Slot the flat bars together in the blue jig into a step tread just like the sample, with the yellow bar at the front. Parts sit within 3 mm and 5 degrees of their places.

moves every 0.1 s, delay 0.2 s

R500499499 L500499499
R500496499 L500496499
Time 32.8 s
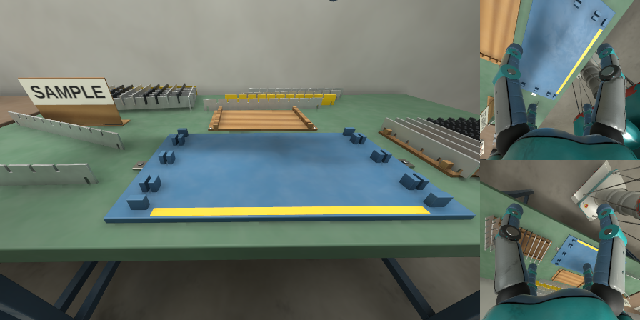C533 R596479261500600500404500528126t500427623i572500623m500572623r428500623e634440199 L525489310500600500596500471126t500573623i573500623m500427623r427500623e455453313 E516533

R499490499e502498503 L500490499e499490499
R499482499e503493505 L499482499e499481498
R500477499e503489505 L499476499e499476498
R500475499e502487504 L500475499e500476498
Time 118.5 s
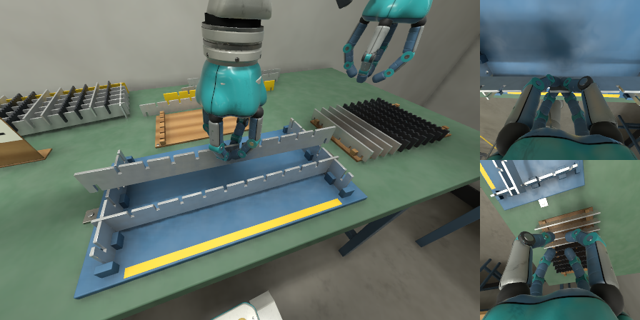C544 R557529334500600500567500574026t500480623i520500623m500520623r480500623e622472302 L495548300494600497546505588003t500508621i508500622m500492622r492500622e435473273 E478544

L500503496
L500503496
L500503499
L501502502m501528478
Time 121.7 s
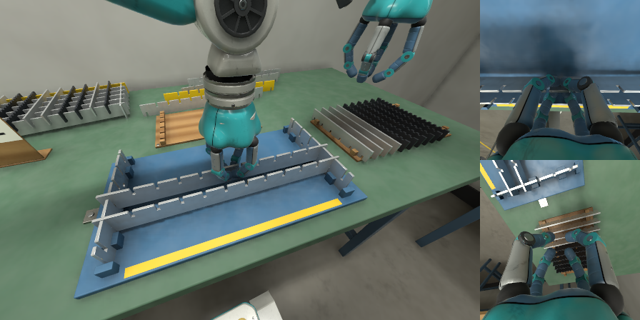C544 R557529334500600500567500574026t500480623i520500623m500520623r480500623e622472302 L495559300497600498547503588003t500508622i508500623m500492622r492500622e435480273 E478544

Lt500501500i501500500m500499500r499500500
Lt500502500i502500500m500498500r498500500
Lt500503499i503500499m500497499r498500499
hold
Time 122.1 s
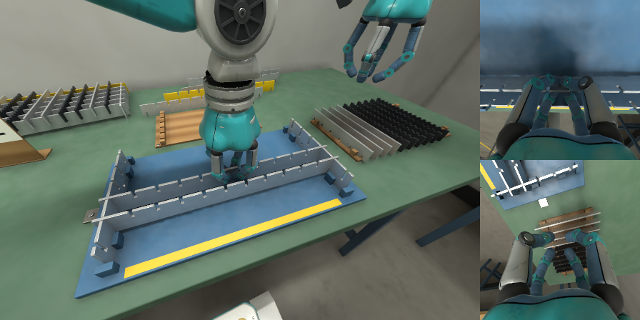C544 R557529334500600500567500574026t500480623i520500623m500520623r480500623e622472302 L495560300497600498547503588006t500510622i510500623m500490623r490500623e435480272 E478544

Lt500501500i501500500
R500498499500501500500 L500498499t500504500i506500500m500495500r495500500
R501497500500504500500 L500497499t500505501m500495501r493500501
R503495501500507500500 L500494500
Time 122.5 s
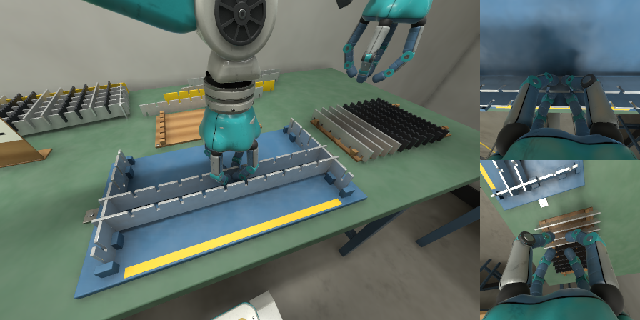C544 R557529334500600500567500574026t500480623i520500623m500520623r480500623e622472302 L495560300497600498547503588011t500513622i512500623m500488622r489500622e435480272 E478544

R505495502500513500500 L500490500t500502501i503500501m500497501
R507496502500518500500 L499486499t500504501i504500501m500496501r496500501
R509498503501523500500 L489482495500497500500
R510499503501527500500 L477480492501493500500r498500500
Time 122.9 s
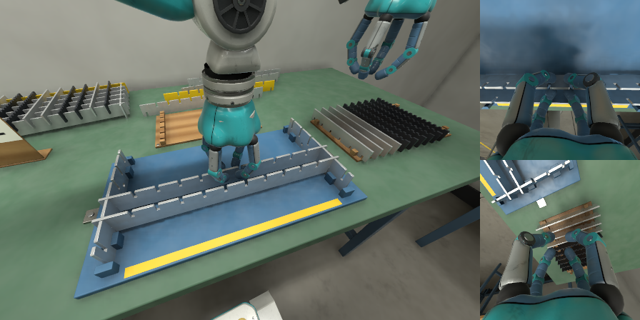C544 R558528335500600499577501563026t500480623i520500623m500520623r480500623e623472302 L495558300497600498547503588020t500517623i517500623m500483623r482500623e435479273 E478544

R510499504500529500500 L464480488501489500500m500498500
R510500504500530500500 L454482484500487500500
R511500504500530500500 L448483482500485500500
R511500504501530499500 L445484482500484500500
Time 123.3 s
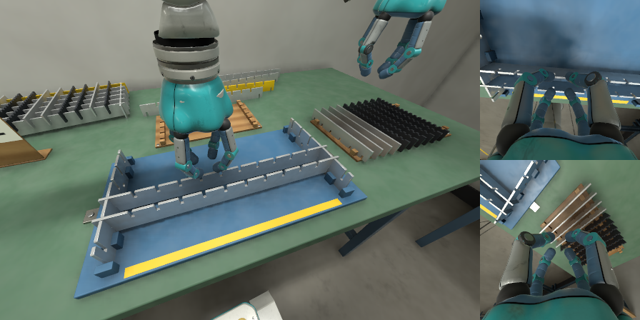C544 R562528337500600500596500528026t500480623i520500623m500520623r480500623e624470300 L483550296498600499536502593027t500520623i520500623m500480623r480500623e423473272 E478544

R511500503501530499500 L444485481500484500500
R510501503500530500500 L445486481500484500500
R511501504500530500500 L445486481500484500500
R511501504501530500500 L445486482500484500500
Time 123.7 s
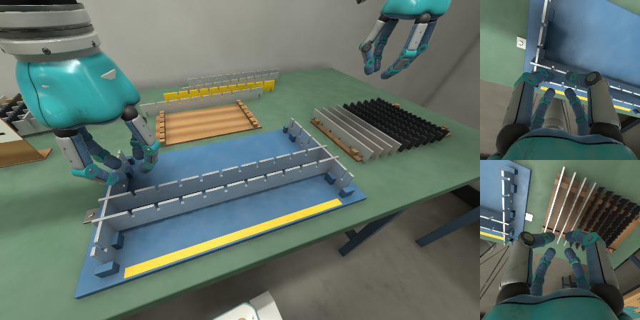C544 R567529339500600500599500483026t500480623i520500623m500520623r480500623e626469298 L459544288498600499513501599027t500520623i520500623m500480623r480500623e400466264 E478544

R511501504501530500500 L445487482500484500500e459486459
R511502504501530500500 L444487481500484500500e463484455
R511502504500530500500 L445488481500485500500
R511501504500530500500 L445488482500485500500
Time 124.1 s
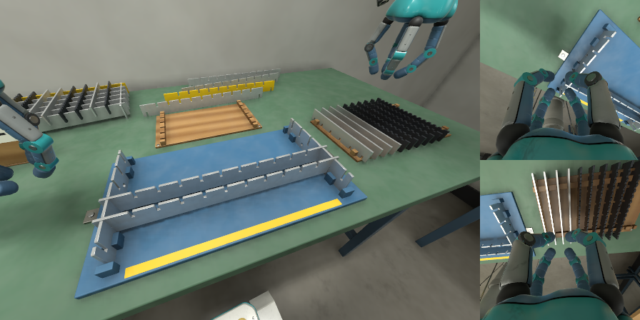C544 R571530341500600500581500442026t500480623i520500623m500520623r480500623e628469296 L435539281499600499489500599027t500520623i520500623m500480623r480500623e380460247 E478544

R511501504501530500500 L444488482500484500500
R511502504501530500500 L444488481500484500500
R511502504501530500500e502496497 L446489481500484500500
R511502504500530500500e501494498 L449490483500485500500
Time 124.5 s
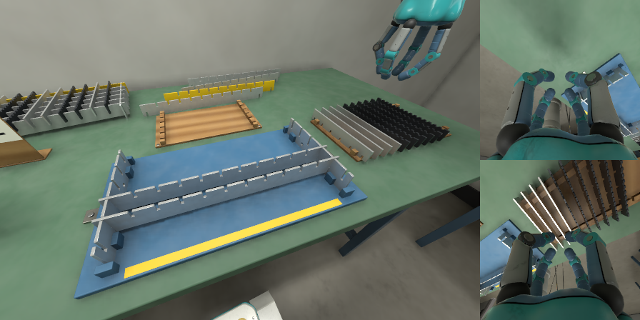C544 R576531343500600499548500412026t500480623i520500623m500520623r480500623e629468294 L411534273500600500466500594027t500520623i520500623m500480623r480500623e367455226 E478544

R510501504500530500500e501496498 L456493485500487500500
R510502504500530500500 L463495488500490500500
R511503504501530499500 L474497491500493500500
R512502504501530499500 L484499494500495500500e500496491
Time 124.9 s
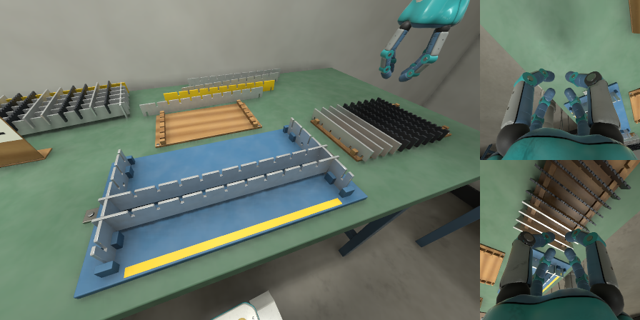C544 R580532345499600499504499400026t500480623i520500623m500520623r480500623e630466293 L390530266500600500447500585027t500520623i520500623m500480623r480500623e362452206 E478544

R511502504500530500500 L492500497
R511502504500530500500
R511503504501530500500
R511502504501529500500
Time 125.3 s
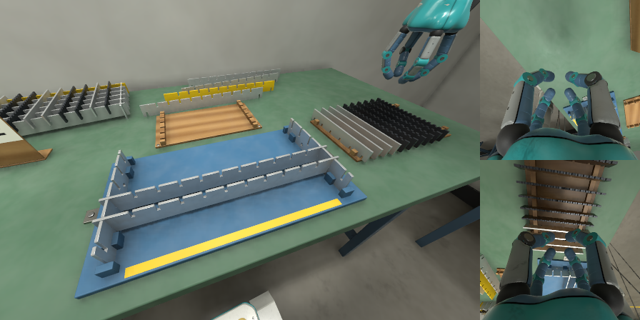C544 R585534347500600499460499408026t500480623i520500623m500520623r480500623e630466292 L384530265501600500442500581027t500520623i520500623m500480623r480500623e361451200 E478544

R511502504501530500500
R510503504500530500500
R510503504500530500500
R510503504501530500500
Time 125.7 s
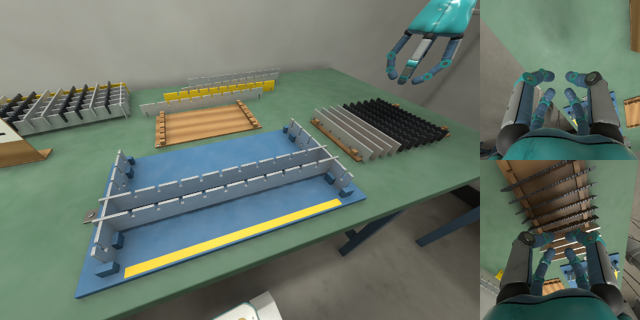C544 R590536349500600500424500435026t500480623i520500623m500520623r480500623e631465291 L384530264500600500442500581027t500520623i520500623m500480623r480500623e361451200 E478544

R511503504501530500500
R511503504500530500500
R511503504500530500500
R511503504501530500500
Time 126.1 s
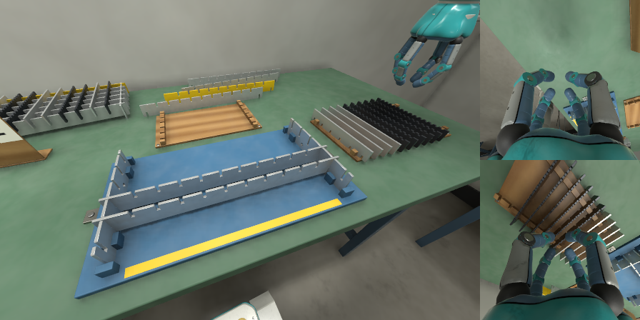C544 R594538351499600500403499474026t500480623i520500623m500520623r480500623e631466291 L384530265500600500442500581027t500520623i520500623m500480623r480500623e362451200 E478544

R511503504501530500500
R511503504500530500500
R510503504500530500500
R510504504501530499500
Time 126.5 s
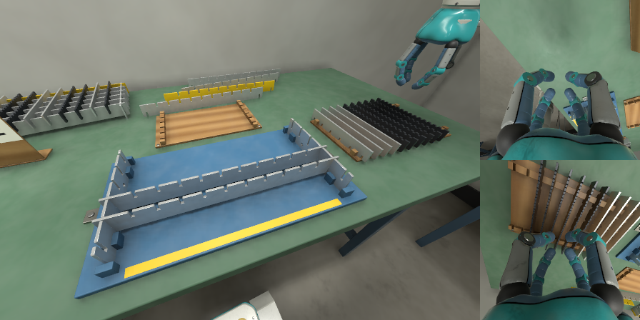C544 R599540353499600500402499519026t500480623i520500623m500520623r480500623e632466291 L384530265500600500442500581027t500520623i520500623m500480623r480500623e362451200 E478544

R511504504501529499500
R511504504500528500500
R509504503500525500500
R507504503501521500500
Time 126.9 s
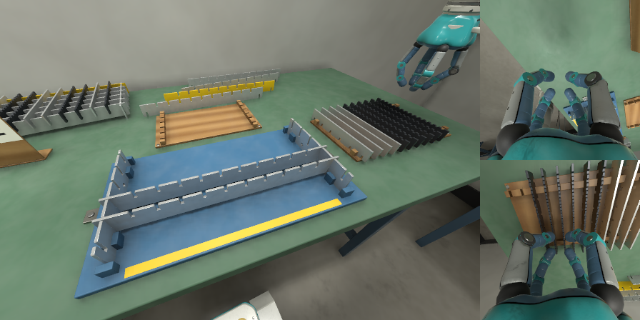C544 R603542355500600500419500559026t500480623i520500623m500520623r480500623e631468291 L384530265500600500442500581027t500520623i520500623m500480623r480500623e362451200 E478544

R506503502501515500500
R504502501500509500500
R502501500500505500500
hold
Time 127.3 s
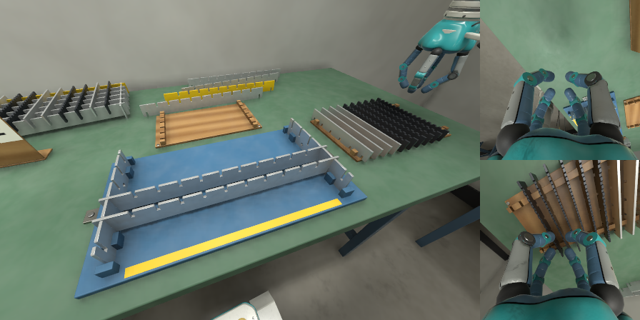C544 R606544357500600500439500579026t500480623i520500623m500520623r480500623e631469291 L384530265500600500442500581027t500520623i520500623m500480623r480500623e362451200 E478544

hold
hold
B500500502
B499500508
B499500518
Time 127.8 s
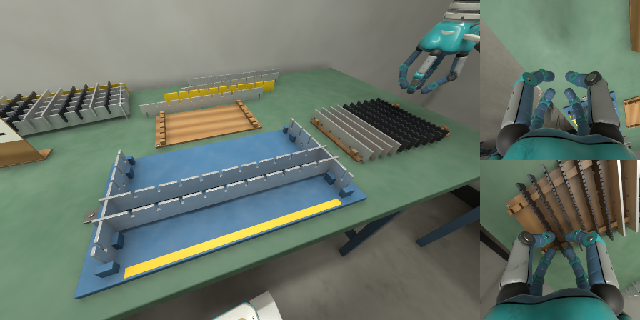C544 R606544357500600500441500581026t500480623i520500623m500520623r480500623e631469291 L384530265500600500442500581027t500520623i520500623m500480623r480500623e362451200 E478544

B499500529
R499498499 L500499498500499500500 B498501538
L500499499 B497502546
R499499501 L500499499 B496503554
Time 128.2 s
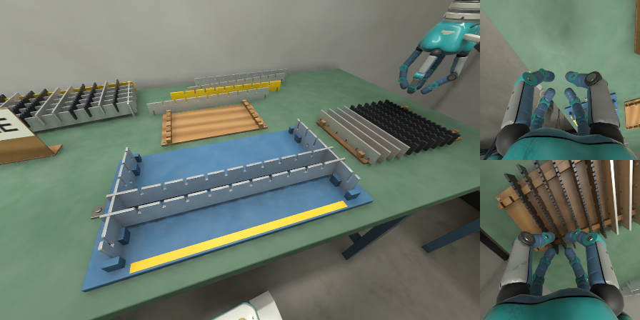C544 R606544357500600500441500581026t500480623i520500623m500520623r480500623e631469291 L384530265500600500442500581027t500520623i520500623m500480623r480500623e361451200 E478544

B496504562
R499499500 B496506568
R499499500500499500500 B496508575
L499499500 B496509580
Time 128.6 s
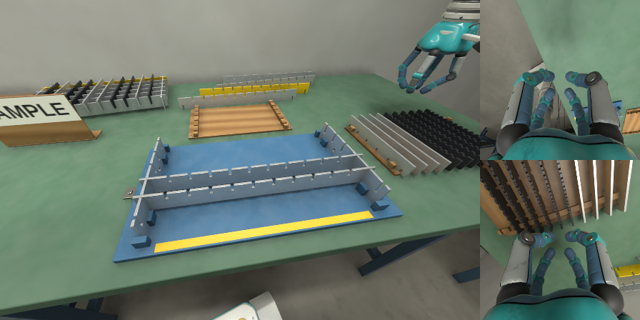C544 R606544357500600500441500581026t500480623i520500623m500520623r480500623e631469292 L384530264500600500441500581027t500520623i520500623m500480623r480500623e361451200 E478544

B496511586
R500499500 B496513588
L500499499 B496515590
B497517592
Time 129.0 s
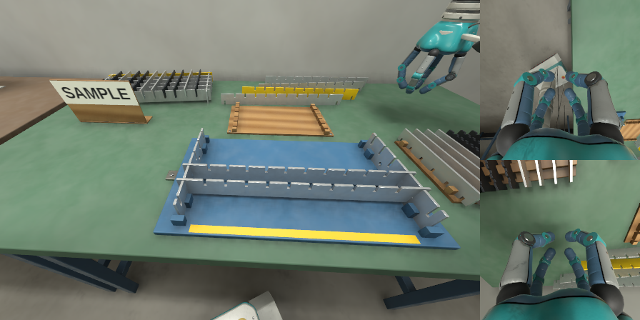C544 R606544357500600500440500580026t500480623i520500623m500520623r480500623e631470292 L384530264500600500441500581027t500520623i520500623m500480623r480500623e361451200 E478544

R499498500 B498519592
B498521587
R500499500 B499523579
B499526573
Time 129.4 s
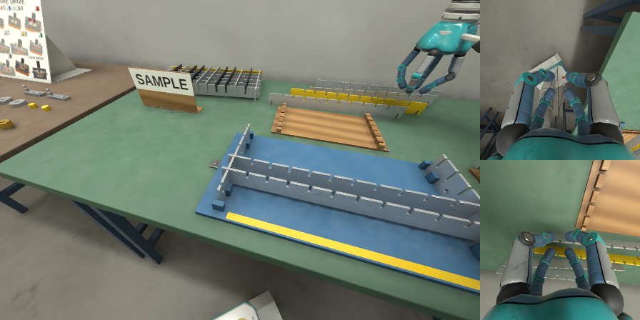C544 R605544357500600500440500580026t500480623i520500623m500520623r480500623e631470292 L383530264500600500441500581027t500520623i520500623m500480623r480500623e361451200 E478544

B498528563
R501499499 B497530554
L501498500 B498531551
B498533545
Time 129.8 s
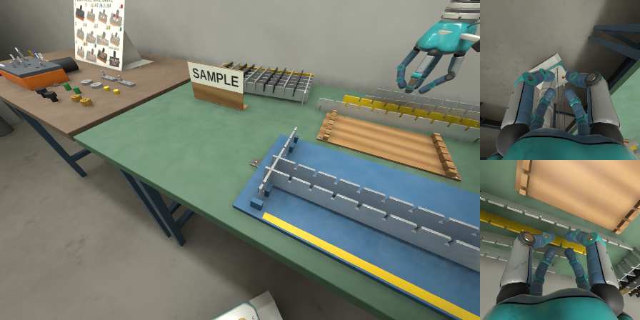C544 R605544357500600500440500580026t500480623i520500623m500520623r480500623e631470292 L383531264501600500441500581027t500520623i520500623m500480623r480500623e362451200 E478544

B498534531
R502499499 B498535522
L502498499 B498536513
hold
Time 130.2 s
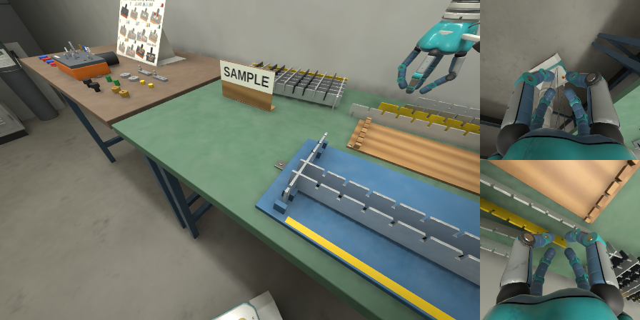C544 R606544357500600500440500580026t500480623i520500623m500520623r480500623e631469291 L383531264501600500441501581027t500520623i520500623m500480623r480500623e362451200 E478544

R501499498500501500500
R501499499
hold
hold
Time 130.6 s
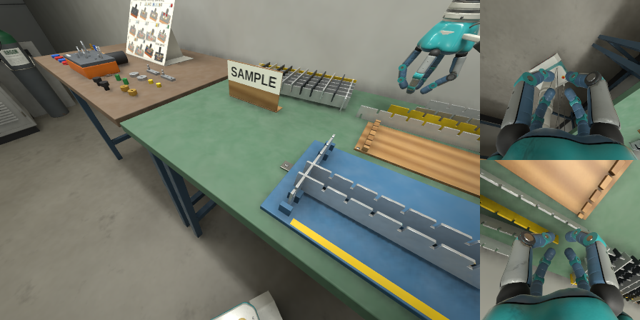C544 R606544357500600500441500581026t500480623i520500623m500520623r480500623e631469291 L384531264500600500441500581027t500520623i520500623m500480623r480500623e362451200 E478544

B500500500
E488500
E463500
R500498500 L500499498 E435500
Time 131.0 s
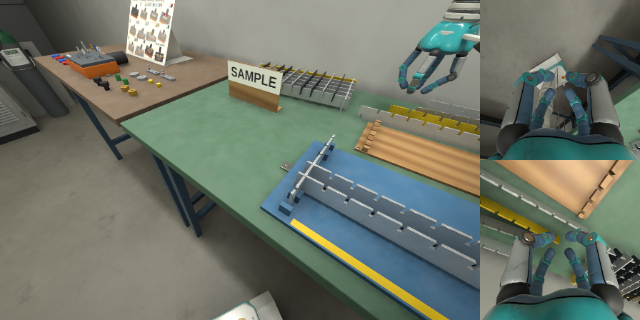C544 R606544357500600500441500581026t500480623i520500623m500520623r480500623e631469292 L384530264500600500441500581027t500520623i520500623m500480623r480500623e361451200 E478544

R500498498 L501498496 E420500
E428500
R500499500 L500499501 E453500
R502499500
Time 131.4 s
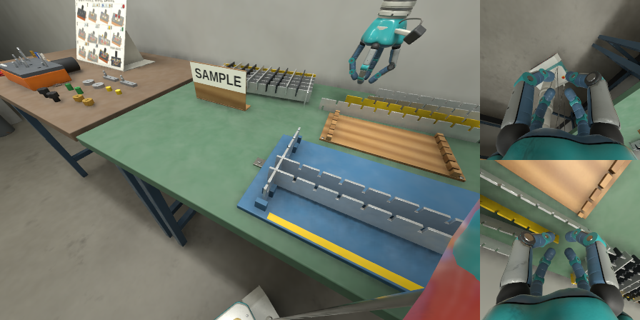C544 R576544377500600500425500567026t500480623i520500623m500520623r480500623e615469319 L379531239500600500425500567027t500520623i520500623m500480623r480500623e371451171 E465544

hold
hold
hold
hold
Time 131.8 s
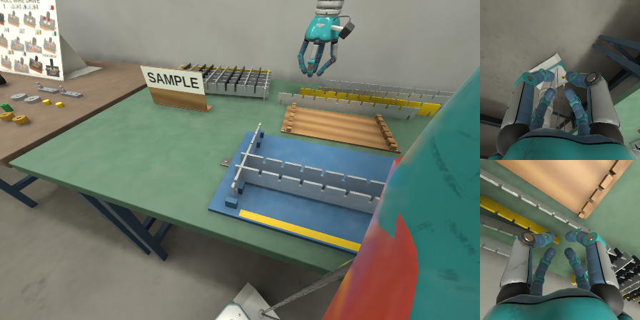C544 R552544387500600500416500554026t500480623i520500623m500520623r480500623e599469336 L379531219501600500416500554027t500520623i520500623m500480623r480500623e382451152 E456544

hold
R506496500500501500500
R513493501501503500500
R525493503502505499500
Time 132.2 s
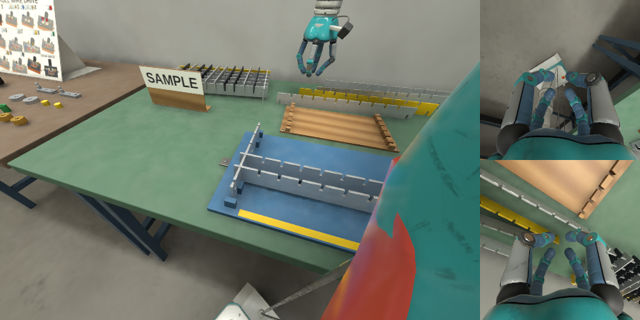C544 R551544387500600500415500553026t500480623i520500623m500520623r480500623e599469336 L379531219500600500416500554027t500520623i520500623m500480623r480500623e382451151 E456544

R537496505503507499500
R549499507504509499500
R557501508505511500500
R561503509505512500500
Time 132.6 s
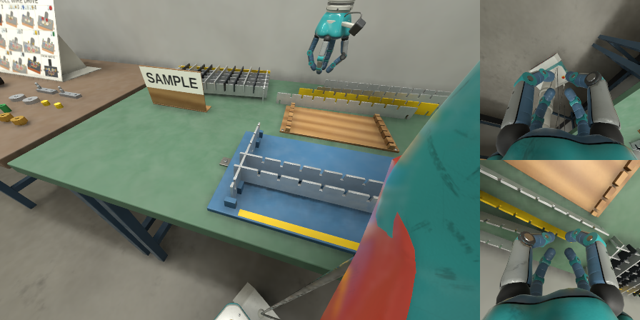C544 R561543389501600503419499559026t500480623i520500623m500520623r480500623e603465333 L379531219501600500416500554027t500520623i520500623m500480623r480500623e382451151 E456544

R562504509505512499500
R562506509505512499500
R562506510505512500500
R561507509505512500500
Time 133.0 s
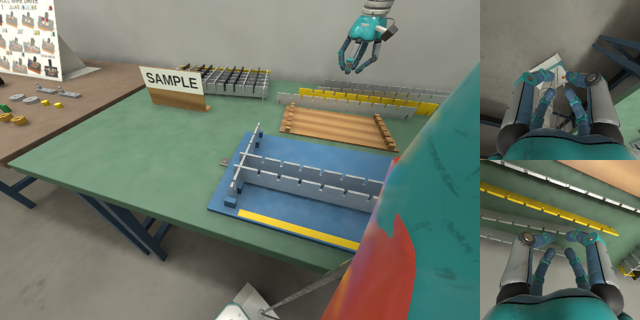C544 R587545393503600509431495572026t500480623i520500623m500520623r480500623e608458327 L379531219500600500416500554027t500520623i520500623m500480623r480500623e382451151 E456544

R559508509505511500500
R551509508505510500500
R542509506504508500500
R529508504503506500500 L500499500
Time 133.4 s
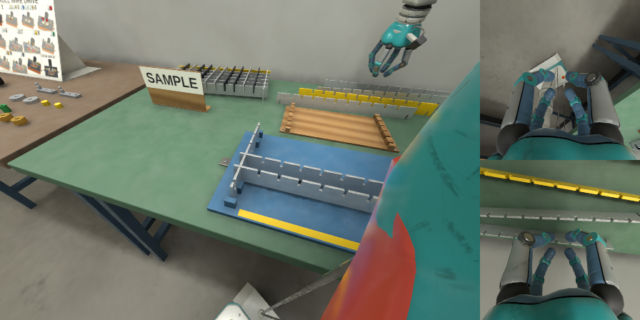C544 R613548398505599516445489583026t500480623i520500623m500520623r480500623e610459326 L379531219501600500416500554027t500520623i520500623m500480623r480500623e382451151 E456544

R518506502
R508502501501501500500
R502500500
hold
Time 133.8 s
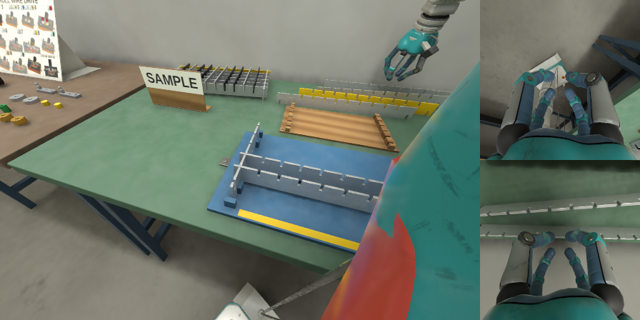C544 R626552400506598520452486587026t500480623i520500623m500520623r480500623e611465326 L379531219500600500416500554027t500520623i520500623m500480623r480500623e382451151 E456544

hold
hold
R500503502
R499508504500501500500
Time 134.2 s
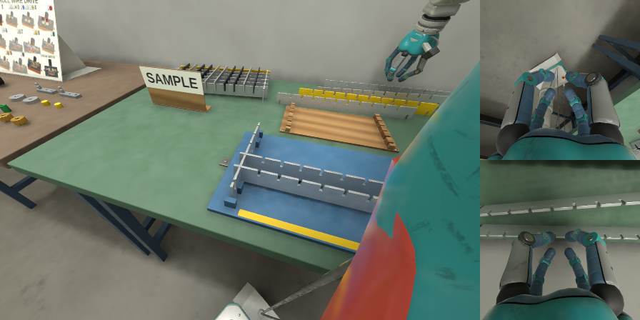C544 R627553400506598520453485587026t500480623i520500623m500520623r480500623e611465326 L379531219500600500416500554027t500520623i520500623m500480623r480500623e382451151 E456544

R499514507
R500518509
R500518507
R500516504
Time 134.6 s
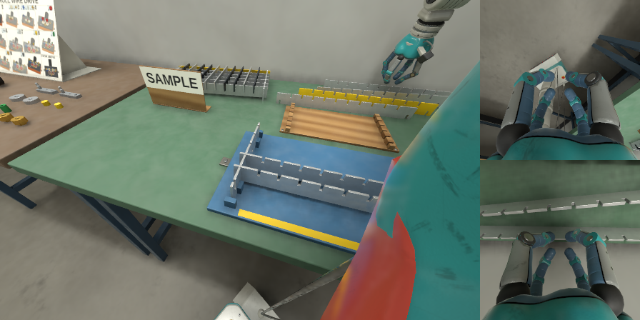C544 R627556402506598520454485587026t500480623i520500623m500520623r480500623e610470328 L379531219500600500416500554027t500520623i520500623m500480623r480500623e382451151 E456544

R501512502
R501509502t500503500i496500500m500495500r504500500
Rt500504500i495500500r505500500
Ri495500500m500494500r505500500
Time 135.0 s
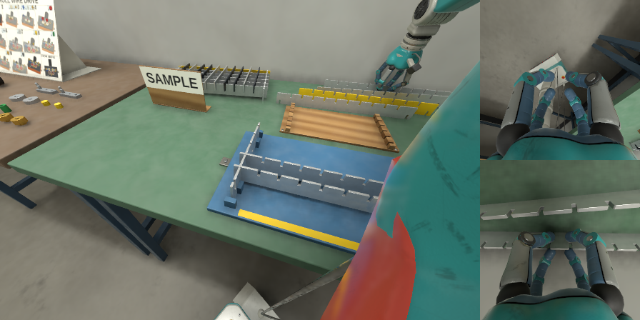C544 R627564404506598520454485587026t500480623i520500623m500520623r480500623e607479330 L379531219500600500416500554027t500520623i520500623m500480623r480500623e382451151 E456544

Rt500504501i495500500m500494500r505500500
R501499499t500504501i495500500m500494500r505500500
Rt500505500i495500500m500494500r505500500
Rt500506500i494500500m500494500r506500500
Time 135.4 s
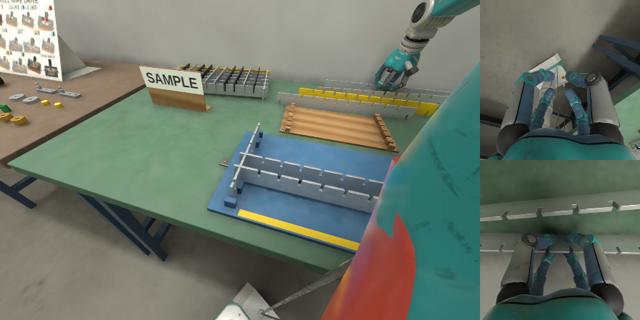C544 R627565404506598520454485587016t500484623i515500623m500514624r485500623e606481330 L379531219500600500416500554027t500520623i520500623m500480623r480500623e382451151 E456544

Rt500506500i494500500r506500500
Rt500501499i498500499m500496498r502500499
Rt500508494i487500492m500485491r513500492
Rt500515489i478500484m500475483r523500484
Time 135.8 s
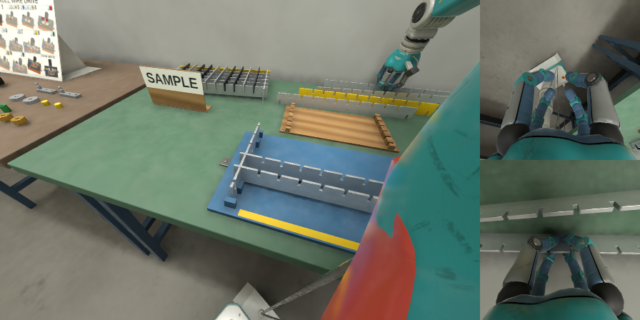C544 R627565404506598520454485587007t500489624i511500624m500510625r490500624e606481330 L379531219500600500416500554027t500520623i520500623m500480623r480500623e382451151 E456544

Rt500520486i472500478m500471477r527500478
R500497500t500518488i473500479m500472478r526500480
R500491499i474500480m500473479r525500481
R499484498
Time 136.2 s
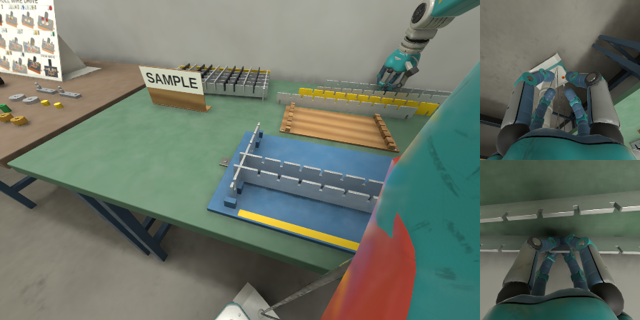C544 R627565404506598520454485587003t500491622i509500623m500507623r492500622e606481330 L379531219500600500416500554027t500520623i520500623m500480623r480500623e382451151 E456544

R492476494
R483470489
R470468481
R459472475500497500500
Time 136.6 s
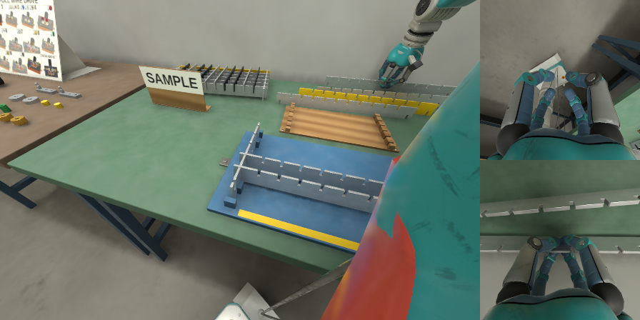C544 R625559403506598520454485587003t500491622i509500623m500507623r493500622e608474329 L379531219500600500416500554027t500520623i520500623m500480623r480500623e382451151 E456544

R452477471498489498500
R450482471497481497500
R453486473496475496500
R458489475496472496500
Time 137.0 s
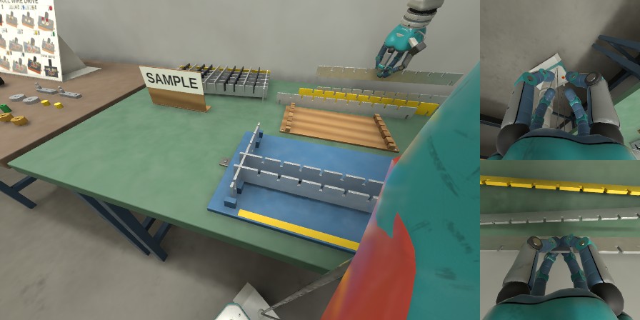C544 R609548394507598520447487584003t500491622i509500623m500507623r493500622e610453324 L379531219500600500416500554027t500520623i520500623m500480623r480500623e382451151 E456544

R462490478496471496500
R465491480496471496500
R468493482496471496500
R469494483496471496500
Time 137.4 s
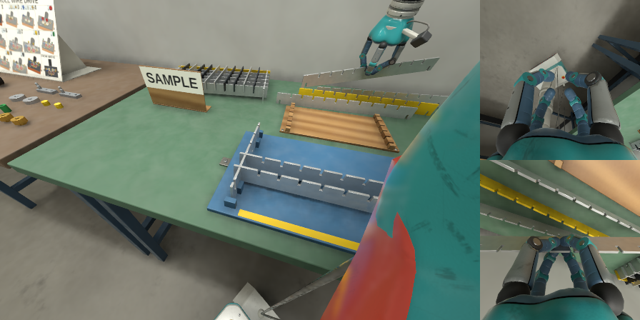C544 R590543383506598518418494557002t500491622i509500623m500507623r493500622e609444321 L379531219500600500416500554027t500520623i520500623m500480623r480500623e382451151 E456544

R471494483496471496500
R471495483496471497500
R472495483496471497500
R473496484496471497500
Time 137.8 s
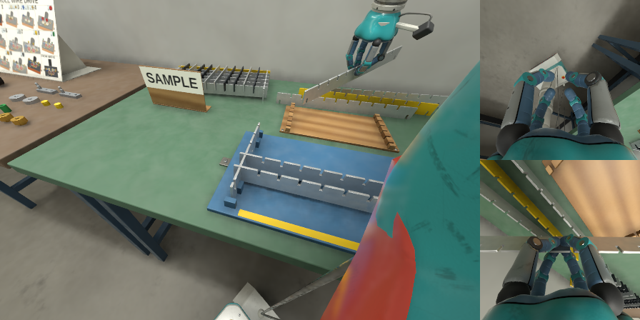C544 R577541375505599515402502517003t500491622i509500623m500507623r493500622e608443321 L379531219500600500416500554027t500520623i520500623m500480623r480500623e382451151 E456544

R473496485497471497500
R473496485497471498500
R474496485497471498500
R475496485497471498500
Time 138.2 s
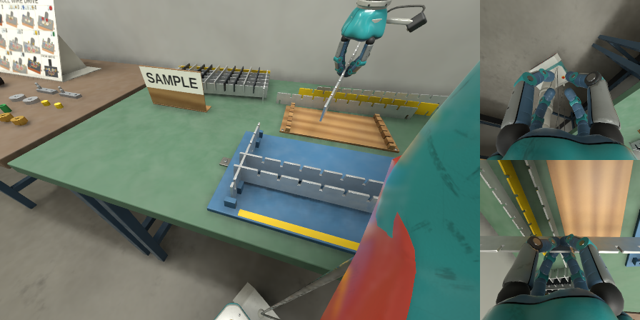C544 R565539369504599512404507473003t500491622i509500623m500507623r493500622e608445322 L379531219500600500416500554027t500520623i520500623m500480623r480500623e382451151 E456544

R475496485497472498500t500517489i473500479m501473479r524500482
R476497486497472498500
R476497486497471498500
R476497486497471498500
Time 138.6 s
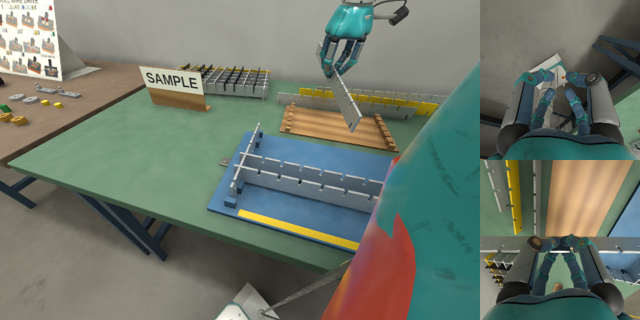C544 R554538362503600509424508435003t500491622i509500623m500507623r493500622e608450325 L379531219500600500416500554027t500520623i520500623m500480623r480500623e382451151 E456544

R476498486497471499500
R476498486497471499500
R477498487498471499500e490516511
R477498487498471499500
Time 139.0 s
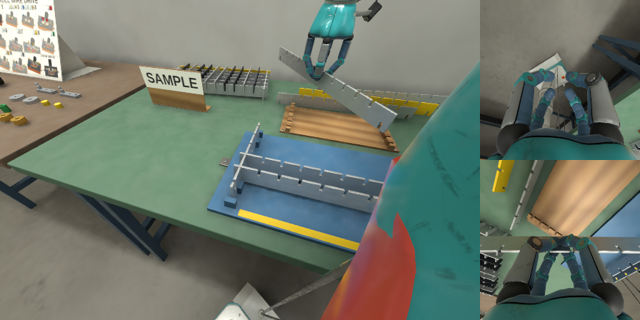C544 R543537356502600506459506409003t500491622i509500623m500507623r493500622e606458329 L379531219500600500416500554027t500520623i520500623m500480623r480500623e382451151 E456544

R477498486498471500500
R478498487497471500500
R479499488498472500500
R480500488498473500500m501473479
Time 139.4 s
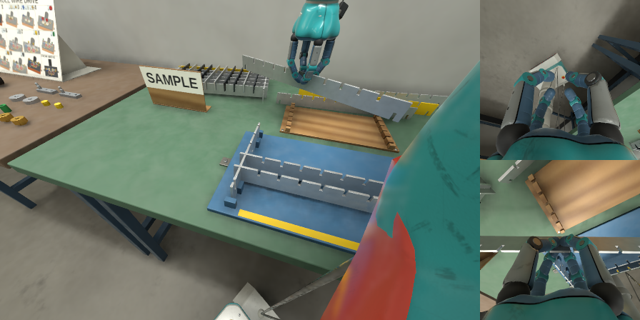C544 R533537351501600504502504400003t500491622i509500623m500507623r493500622e602465334 L379531219500600500416500554027t500520623i520500623m500480623r480500623e382451151 E456544

R482500489498476500500m501473479
R485499491498480500500m501473479
R490500493499486500500m501473479
R494501495500491500500m501473479
